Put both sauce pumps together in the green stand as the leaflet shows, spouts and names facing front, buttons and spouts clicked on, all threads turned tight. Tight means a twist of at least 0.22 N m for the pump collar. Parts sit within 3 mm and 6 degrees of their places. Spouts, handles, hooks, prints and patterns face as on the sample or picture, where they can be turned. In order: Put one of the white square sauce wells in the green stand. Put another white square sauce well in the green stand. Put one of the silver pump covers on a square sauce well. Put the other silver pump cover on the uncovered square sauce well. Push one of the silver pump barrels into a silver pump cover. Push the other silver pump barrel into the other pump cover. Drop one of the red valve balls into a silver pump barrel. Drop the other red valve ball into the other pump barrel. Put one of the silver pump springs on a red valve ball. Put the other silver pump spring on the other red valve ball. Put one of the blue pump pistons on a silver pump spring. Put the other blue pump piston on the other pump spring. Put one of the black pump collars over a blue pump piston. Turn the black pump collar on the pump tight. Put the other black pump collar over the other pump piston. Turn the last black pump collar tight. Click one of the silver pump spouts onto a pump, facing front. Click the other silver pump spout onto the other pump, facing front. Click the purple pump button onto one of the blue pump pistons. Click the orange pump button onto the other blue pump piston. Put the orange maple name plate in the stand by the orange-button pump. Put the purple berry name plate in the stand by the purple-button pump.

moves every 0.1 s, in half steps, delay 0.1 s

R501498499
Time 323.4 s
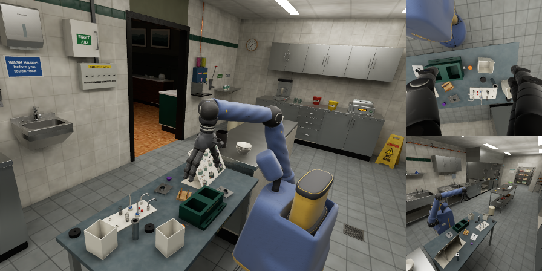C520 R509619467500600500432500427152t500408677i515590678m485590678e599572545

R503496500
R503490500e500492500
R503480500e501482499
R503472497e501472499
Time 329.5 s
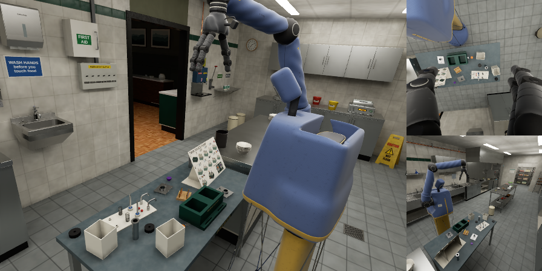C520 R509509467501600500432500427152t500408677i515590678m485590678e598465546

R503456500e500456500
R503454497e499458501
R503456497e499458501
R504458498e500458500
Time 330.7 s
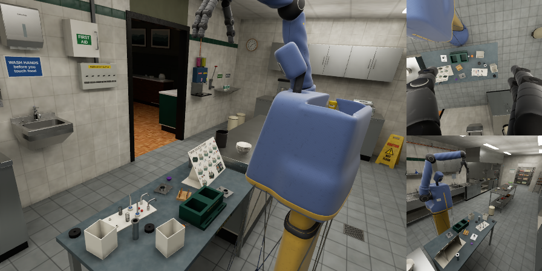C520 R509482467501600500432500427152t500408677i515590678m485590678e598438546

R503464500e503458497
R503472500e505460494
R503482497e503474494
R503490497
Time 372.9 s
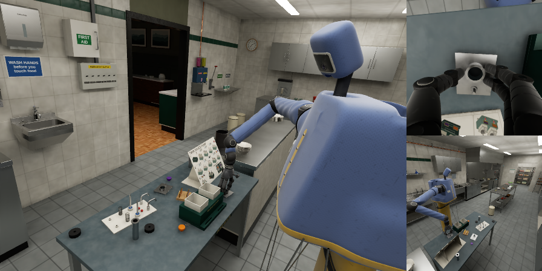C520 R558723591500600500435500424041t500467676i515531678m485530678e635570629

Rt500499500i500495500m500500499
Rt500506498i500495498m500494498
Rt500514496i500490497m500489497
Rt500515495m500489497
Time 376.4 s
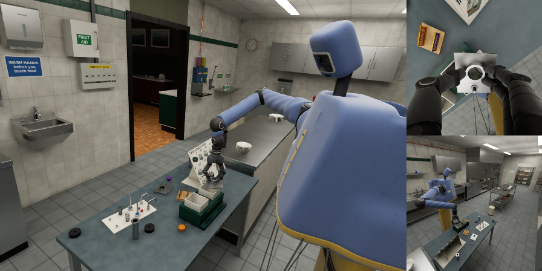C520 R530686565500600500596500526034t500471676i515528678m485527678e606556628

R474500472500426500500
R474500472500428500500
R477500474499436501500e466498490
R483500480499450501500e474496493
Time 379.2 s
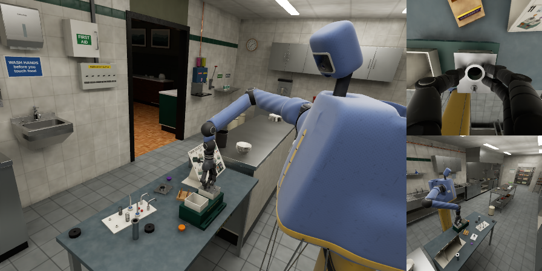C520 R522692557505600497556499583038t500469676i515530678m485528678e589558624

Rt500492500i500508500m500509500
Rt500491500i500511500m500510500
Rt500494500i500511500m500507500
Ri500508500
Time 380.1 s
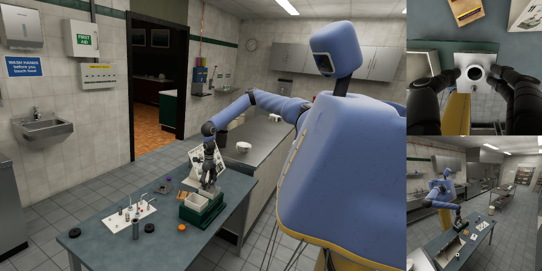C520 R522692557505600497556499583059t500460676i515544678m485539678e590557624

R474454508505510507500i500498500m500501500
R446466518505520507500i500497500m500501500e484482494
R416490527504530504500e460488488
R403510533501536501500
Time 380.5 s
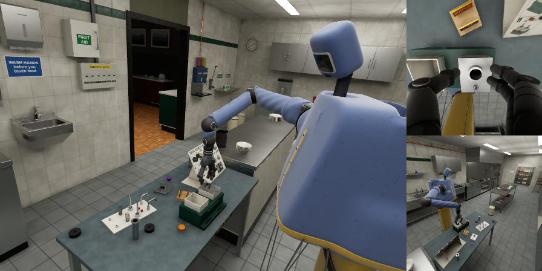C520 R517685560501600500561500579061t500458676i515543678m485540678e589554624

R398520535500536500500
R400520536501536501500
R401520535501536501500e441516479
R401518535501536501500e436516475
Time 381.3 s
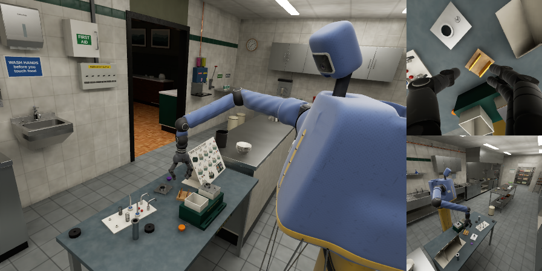C520 R474693575501600500593499537061t500458676i515541678m485540678e563559613

R403522536501536501500
R405528533503534503500
R422544527503528503500
R444558517500520503500
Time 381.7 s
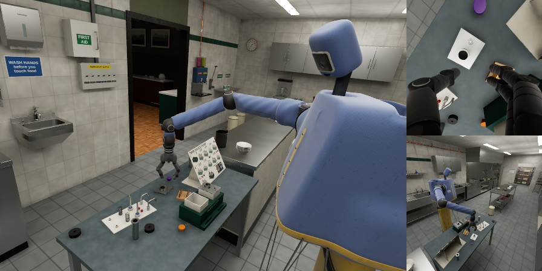C520 R453699584501600499599499511061t500458676i515541678m485540678e549565604

R471556511502512504500
R492542503
R501520499
R503504497501500501500
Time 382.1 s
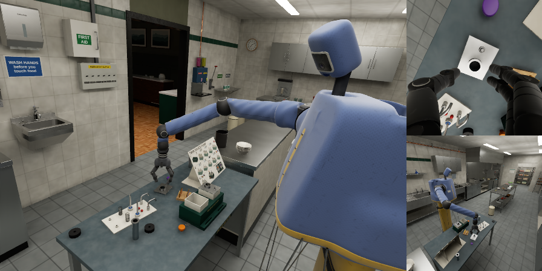C520 R445710586501600499600499501061t500458676i515541678m485540678e542574598

hold
hold
R503514497
R503530497
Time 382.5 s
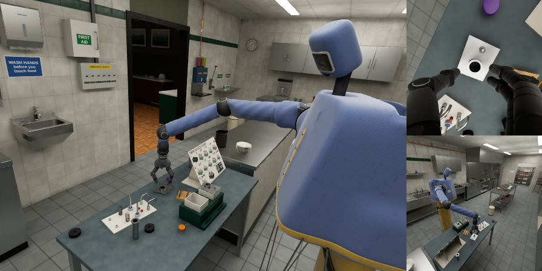C520 R445711586500600500600500501061t500458676i515541678m485540678e542574598

R503540497
R500540497
R501532496
R501520496
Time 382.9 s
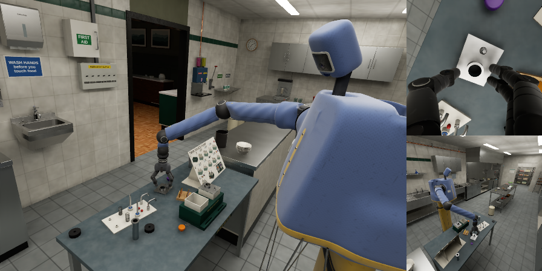C520 R445719586500600500600500501061t500458676i515541678m485540678e540579596

R503508497
hold
hold
hold
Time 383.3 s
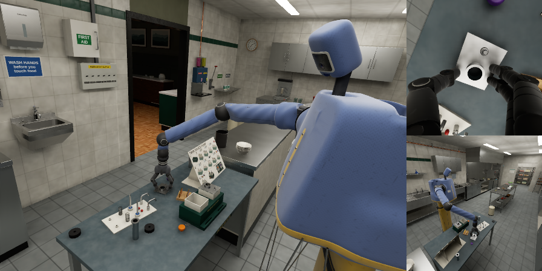C520 R445722586500600500600500501061t500458676i515541678m485540678e540581595

Rt500505500i500495500m500495500
hold
Rt500505500i500495500m500495500
Rt500505500i500495500m500495500
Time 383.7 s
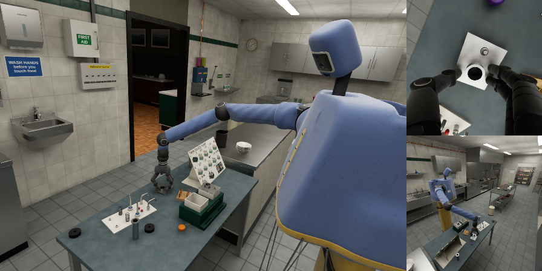C520 R445722586500600500600500501053t500462677i515537678m485536678e540581595

Rt500505500i500495500m500495500
Rt500505500i500496500m500495500
Rt500505500i500496500m500495500
Rt500505500i500496500m500495500
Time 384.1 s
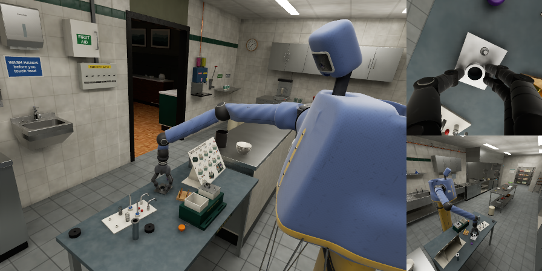C520 R445722586500600500600500501041t500468676i515532678m485531678e540581595

Rt500505500i500496500m500495500
Rt500499500i500496500m500499500
Rt500499500i500500501
Rt500508498i500496499m500494498
Rt500517495i500491497m500488497
Rt500522492i500486495m500484495
Rt500520493
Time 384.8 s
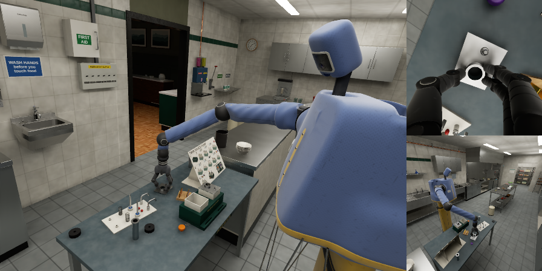C520 R445722586500600500600500501034t500471677i515528678m485528678e540581595

Ri500486496m500484495
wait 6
R503474497
R505452494500502500500e502474507
R512424487500510500500
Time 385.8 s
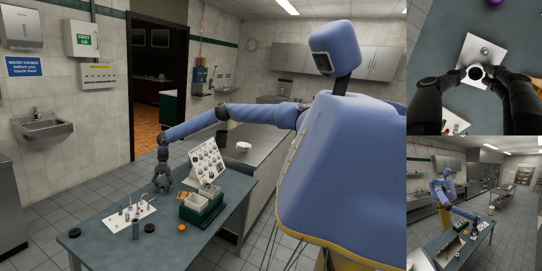C520 R445721586500600500600500501033t500472676i515528678m485527678e540581596

R527408473500520500500
R543408458500536500500
R558422442501548499500
R566438430500558497500
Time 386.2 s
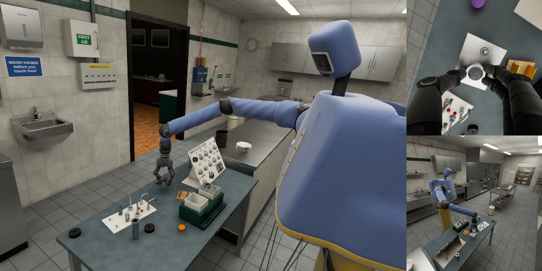C520 R450705581499600500599501486033t500472676i515528678m485527678e547571603

R570446426499562499500e538496526
R574452424499564499500e535494524
R572450423499564499500e531492520
R571448424500564497500e516472512
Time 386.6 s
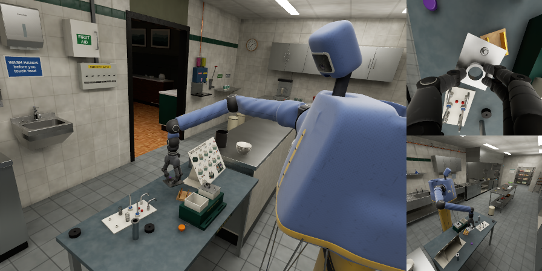C520 R464694567499600500584501446033t500472676i515528678m485527678e557569609

R571450424498564496500e513466509
R572452423497564497500e503454506
R574450421499564499500e506452505
R574452424500564497500
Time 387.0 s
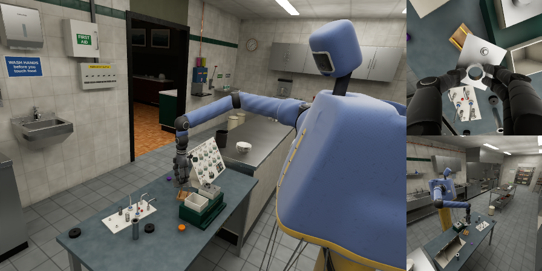C520 R479684551499600500551501414033t500472676i515528678m485527678e561561612

R574452424498564496500
R575466422497566497500
R573484425499564499500
R558524439500550497500
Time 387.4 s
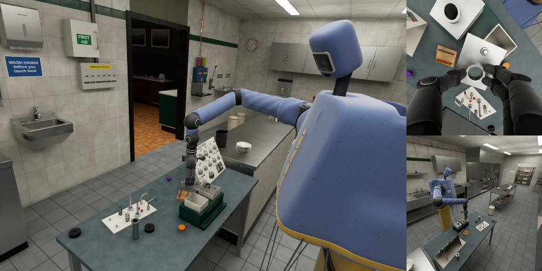C520 R494675536499600500506500400033t500472676i515528678m485527678e562558613

R537556458500532497500
R519562476497516497500
R508544491499506499500e474454487
R503522497e474438487
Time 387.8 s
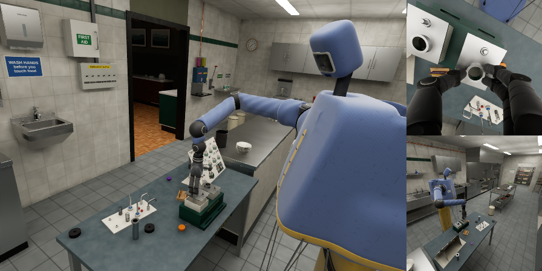C520 R503684527500600500480500402033t500472676i515528678m485527678e560566611

Re491464495
hold
Ri500485495
hold
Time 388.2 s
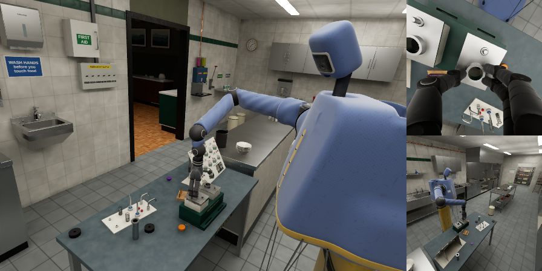C520 R503687526500600500479500402033t500473676i515528678m485527678e556558609

R500500500497500497500
R499504499497502494500
R499506499497502494500
R500506497498502496500
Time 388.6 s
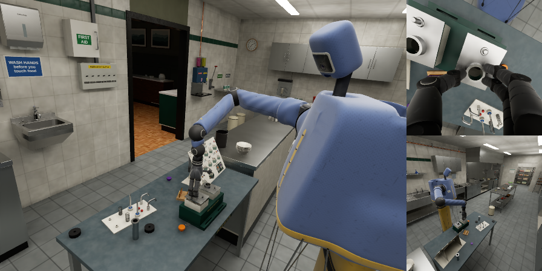C520 R503688527502600499478499402033t500472676i515528678m485527678e556559609

R501506499
R501506499
R501506499
R501506499
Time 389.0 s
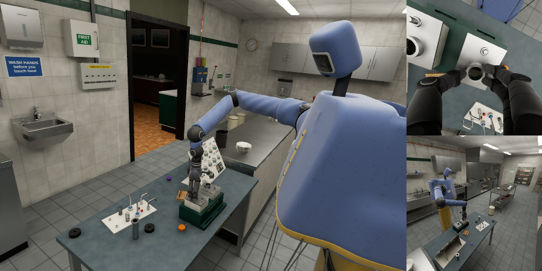C520 R503690527504600498478499403033t500473676i515528678m485527678e556560609

hold
hold
R503496497
hold
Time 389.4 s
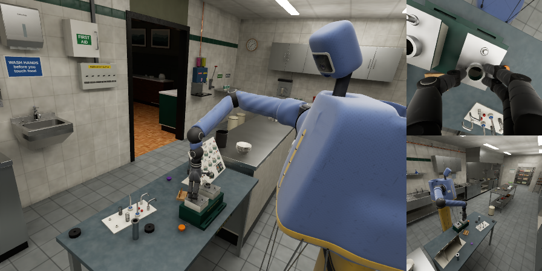C520 R503692527503600498478499403033t500473676i515528678m485527678e556561609

R503498497t500514496i500488497m500488497
Rt500505499i500496499m500496499
Rt500499500i500501500m500501500
Rt500498500i500502500m500502500
Rt500497500i500503500m500503500
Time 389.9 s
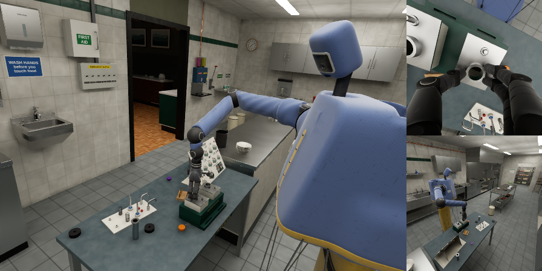C520 R503692527503600498478499403036t500471677i515530678m485529678e556561609

Rt500496500i500504500m500504500
Rt500490500i500510500m500510500
Rt500491500i500507500
Rm500505500
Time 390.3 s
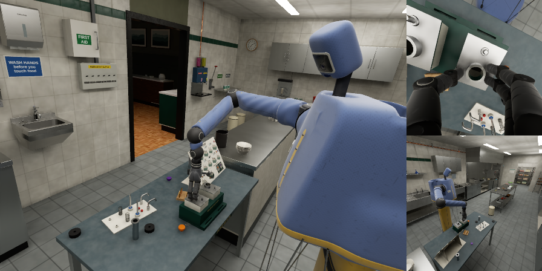C520 R503692527504600498478499403051t500463677i515537678m485536678e556561609

hold
Rt500499500i500501500
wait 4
R500498497
hold
hold
hold
R503478497500500503500e509486505
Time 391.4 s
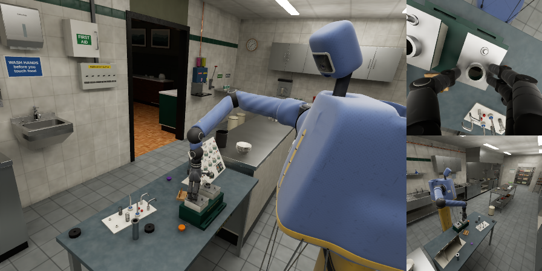C520 R503692527504600498478499403057t500460677i515539678m485539678e556561609

R499456501502500504500
R479448524502500504500
R456458546502500504500
R436476569e522482512
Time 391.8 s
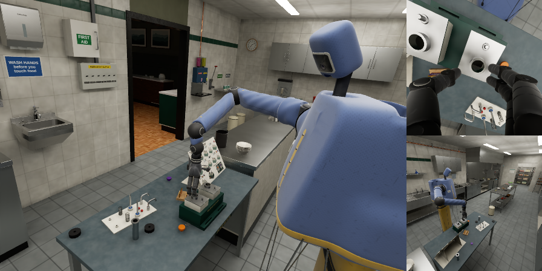C520 R500684530501600498478499403057t500460677i515539678m485539678e558557610

R426494579e510490507
R422504583e504496504
R421500582
R425506580
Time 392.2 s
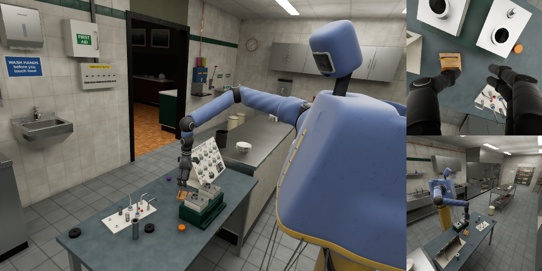C520 R484683548501600498478498403057t500460677i515539678m485539678e560554612

R424502582
R426502582e481504488
R427502585e477498487
R431502589
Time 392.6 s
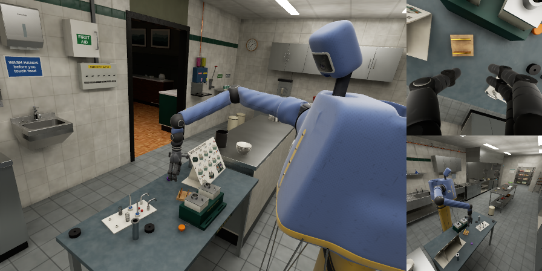C520 R468685566501600498478498403057t500459677i515539678m485539678e557554610

R437502594
R449506599
R457504604
R472504606e485506489
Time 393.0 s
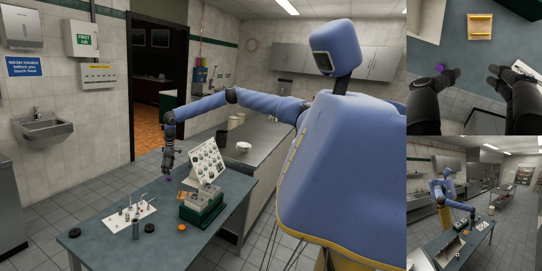C520 R455686586501600498478498403057t500459677i515539678m485539678e553555607

R483504609
R496502609
R509502610
R521502611
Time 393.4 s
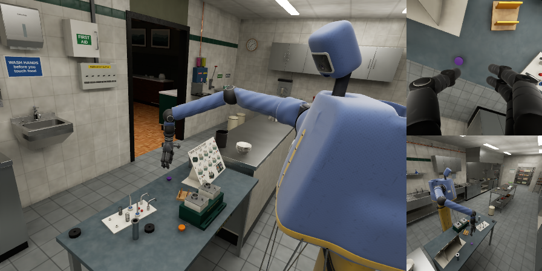C520 R452687610501600498478498403057t500459677i515539678m485539678e552556607

R533502607e510510509
R544502604504500501500e519508512
R551502599e521508516
R557502598
